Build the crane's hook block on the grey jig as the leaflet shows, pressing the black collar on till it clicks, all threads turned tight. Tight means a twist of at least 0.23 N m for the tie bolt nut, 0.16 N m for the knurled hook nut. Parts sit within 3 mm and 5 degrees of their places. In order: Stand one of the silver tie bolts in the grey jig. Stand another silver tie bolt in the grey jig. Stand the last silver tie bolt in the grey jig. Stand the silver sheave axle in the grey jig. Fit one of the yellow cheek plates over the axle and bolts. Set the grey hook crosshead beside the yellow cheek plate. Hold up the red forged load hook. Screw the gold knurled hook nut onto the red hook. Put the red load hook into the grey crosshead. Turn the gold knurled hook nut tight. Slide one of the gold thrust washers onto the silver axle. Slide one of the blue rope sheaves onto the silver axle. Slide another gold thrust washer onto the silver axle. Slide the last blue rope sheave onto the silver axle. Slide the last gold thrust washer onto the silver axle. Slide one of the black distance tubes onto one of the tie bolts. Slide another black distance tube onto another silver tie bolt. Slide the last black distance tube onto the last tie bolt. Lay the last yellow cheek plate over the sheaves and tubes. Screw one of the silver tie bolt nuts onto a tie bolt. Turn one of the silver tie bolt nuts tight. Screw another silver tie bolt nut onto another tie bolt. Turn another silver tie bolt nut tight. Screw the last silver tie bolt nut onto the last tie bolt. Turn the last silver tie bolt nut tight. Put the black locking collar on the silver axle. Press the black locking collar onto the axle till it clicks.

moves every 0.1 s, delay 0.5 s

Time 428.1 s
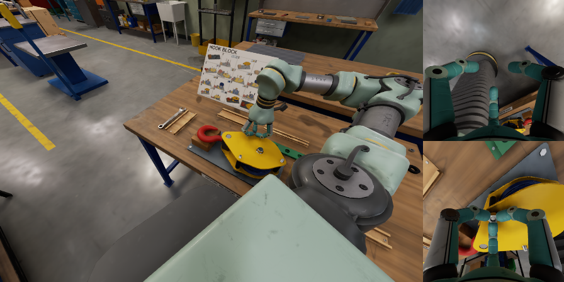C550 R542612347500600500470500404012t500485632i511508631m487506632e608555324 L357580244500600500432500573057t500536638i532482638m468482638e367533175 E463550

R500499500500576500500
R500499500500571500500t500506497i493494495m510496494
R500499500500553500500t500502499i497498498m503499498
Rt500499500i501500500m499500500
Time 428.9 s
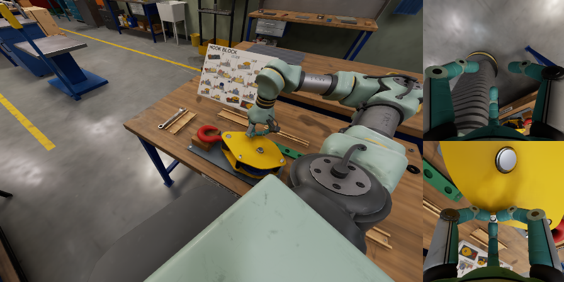C550 R542612347500600500406500534012t500485632i512507631m487506632e608555324 L357581244500600500432500573057t500536638i532482638m468482638e367533175 E463550

Ri502502500
Ri502501500m499501500
Rm499501500
R500499499500496500500
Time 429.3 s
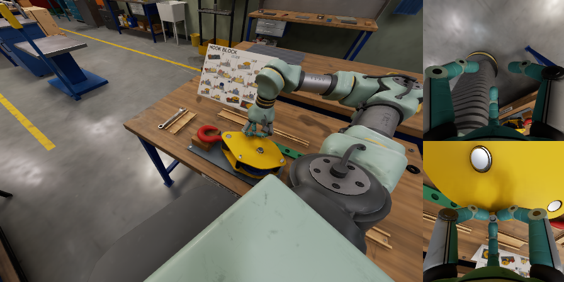C550 R542612347500600500418500558017t500483632i514508632m486507632e608555324 L357581244500600500432500573057t500536638i532482638m468482638e367533175 E463550

R500499499500478500500m500501500
R500499499500456500500
R500499499500438501500
R500499498500429501500
R501499498500426500500
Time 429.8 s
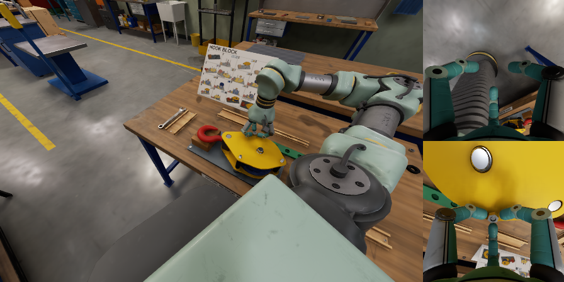C550 R542612347500600500418500558024t500479632i517510632m482509632e608555324 L357581244500600500432500573057t500536638i532482638m468482638e367533175 E463550

R501499498501424500500
R501498499501424500500
R501499499500424500500
R501499499500425500500
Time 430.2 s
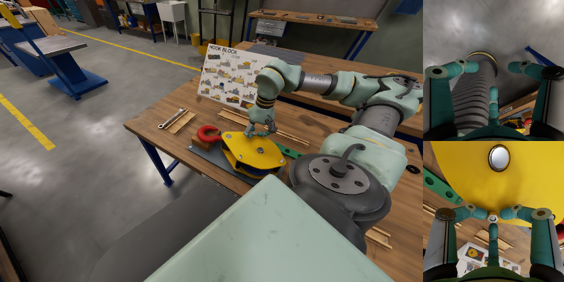C550 R542612347500600500403500526025t500479632i518511632m482510632e608555324 L357581244500600500432500573057t500536638i532482638m468482638e367533175 E463550

R501499499500425500500
R501499499500425500500
R501499499501424500500
R501499499501424500500
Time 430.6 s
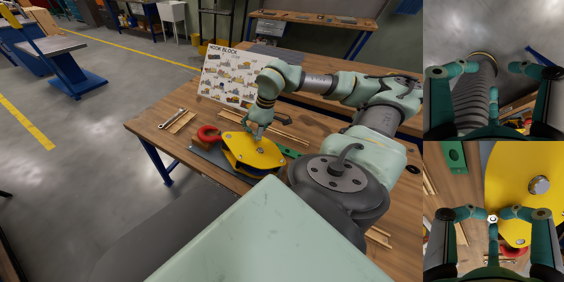C550 R542612347500600500414500448025t500479632i518511632m482510632e608555324 L357581244500600500432500573057t500536638i532482638m468482638e367533175 E463550

R501498499501424500500
R501498499500425500500
R501499499500425500500
R501499499500425500500e498502502
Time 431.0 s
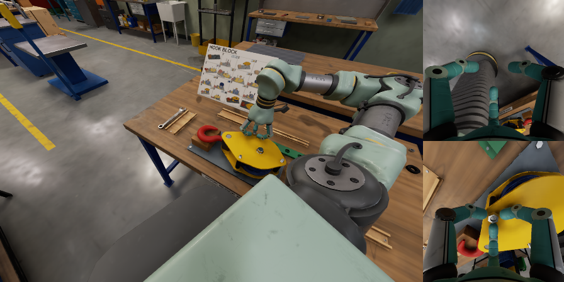C550 R542612347500600500479500402025t500479632i518511632m482510632e608555324 L357581244500600500432500573057t500536638i532482638m468482638e367533175 E463550

R501499500500424500500
R500499500500424500500
R500499500500424500500
R500499499500425500500
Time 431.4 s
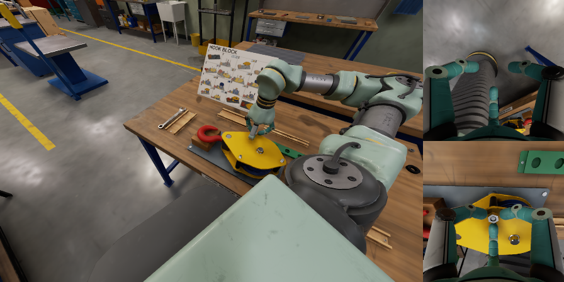C550 R542612347500600500557500418025t500479632i518511632m482510632e608554324 L357581244500600500432500573057t500536638i532482638m468482638e367533175 E463550

R500499499500425500500
R500499499500425500500
R500499500500424500500
R500499500500424500500
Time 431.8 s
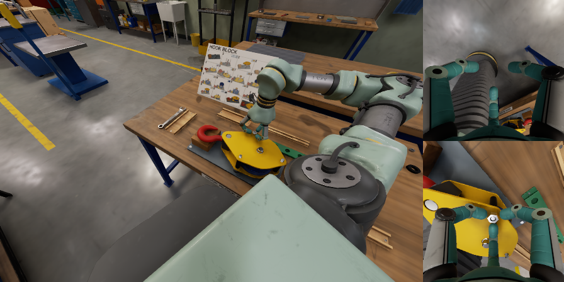C550 R542611347500600500599500484025t500479632i518511632m482510632e608554324 L357580244500600500432500573057t500536638i532482638m468482638e367533175 E463550

R500498500500428501500
R500498499500447501500
R501499499500469500500
R501499499
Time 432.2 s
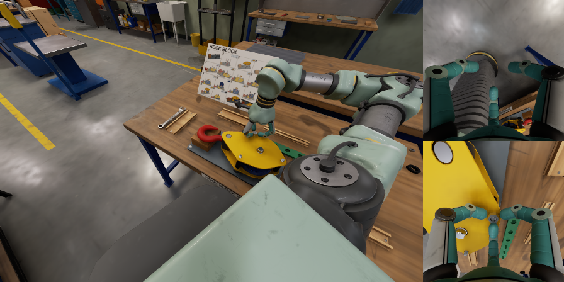C550 R542611347500600500579500561025t500479632i518511632m482510632e608554324 L357580244500600500432500573057t500536638i532482638m468482638e367533175 E463550

hold
hold
hold
R500499499500492500500
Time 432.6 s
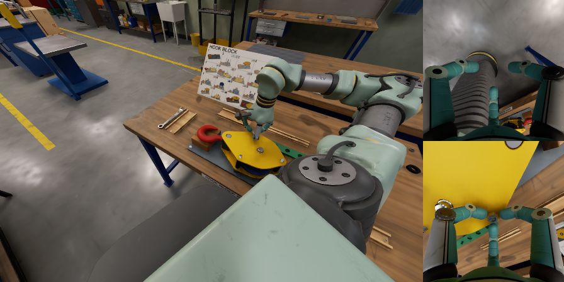C550 R542611347500600500515500599025t500479632i518511632m482510632e608554324 L357580244500600500432500573057t500536638i532482638m468482638e367533175 E463550

R500499499500485501500t500504500i497498500m503498500
R501499499500484501500t500505500m504498500
Ri497498500m504498500
Rt500504500i497498500m504498500
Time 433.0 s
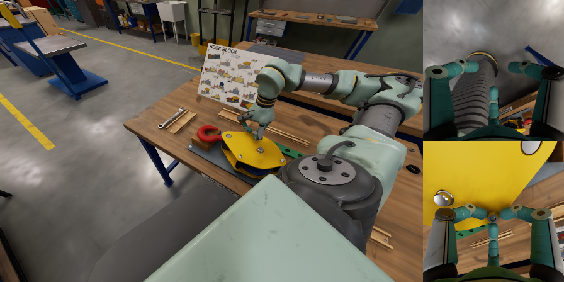C550 R542611347500600500504500600025t500479632i518511632m482510632e608554324 L357580244500600500432500573057t500536638i532482638m468482638e367533175 E463550

Rt500504500i497498501m504498500
Rt500499500i497498501m504498500
Rt500500499i500499500m501499500
Rt500504497i496497496m505497496
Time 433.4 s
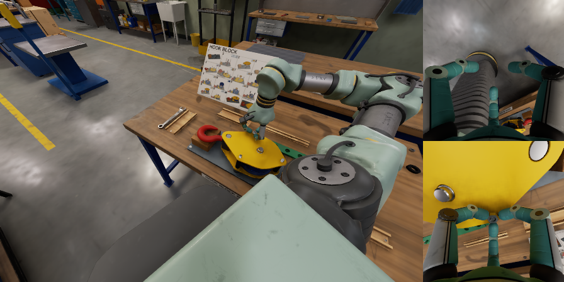C550 R542611347500600500491500600019t500483632i515509632m485509632e608554324 L357580244500600500432500573057t500536638i532482638m468482638e367533175 E463550

Rt500508495i491495493m509495493
R500499499t500510494i488494491m512493490
R500499499500504500500m511493491
R500499499500522500500
R500499499500543500500t500506497i493496495m507495495
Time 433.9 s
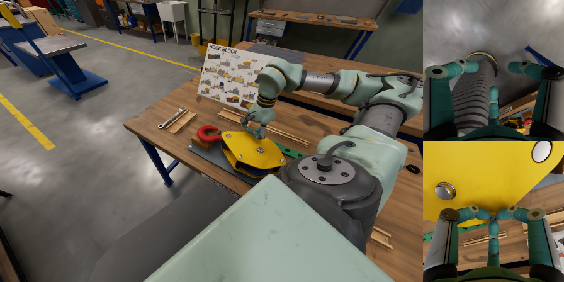C550 R542611347500600500489500599014t500484632i513507632m488507633e608554324 L357580244500600500432500573057t500536638i532482638m468482638e367533175 E463550

R501499499500560500500
R501499499500568500500
R501499499500570500500m508495494
R501499499500571500500t500507496i491495494m509494493
R501499499500572500500t500508495i490494493m510493492
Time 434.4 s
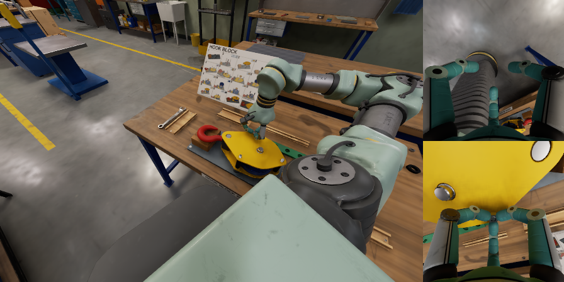C550 R542611347500600500494500600012t500486632i512507631m488507632e608554324 L357580244500600500432500573057t500536638i532482638m468482638e367533175 E463550

R501499499500572500500m511493492
R501499499500572500500
R500499499500572500500
R500499499500572500500
